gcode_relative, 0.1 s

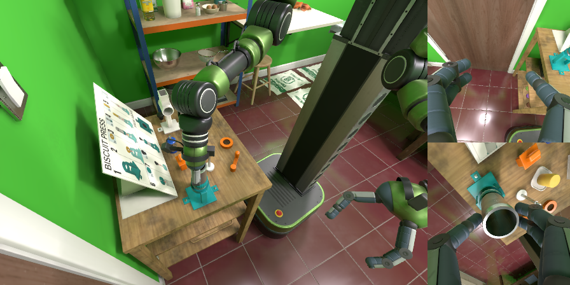R 605 9 177, -12 -19 -98, -55 -81 22, 48, tips 0 -33 145, 12 32 147, -12 32 147. L 438 355 242, 81 -9 -57, -11 -99 0, 82, tips 0 50 146, 12 -49 147, -12 -49 147. Base. Camera 743 302 662, -36 -55 -76, -85 53 1

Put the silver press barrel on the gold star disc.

T1 G91 G1 X-0.3 Y0.1 Z-0.2 A-0.1 B-0.1 C11.8 S57.3
T2 G91 G1 X0.0 Y0.0 Z0.0 A0.0 B0.0 C0.0 S82.5
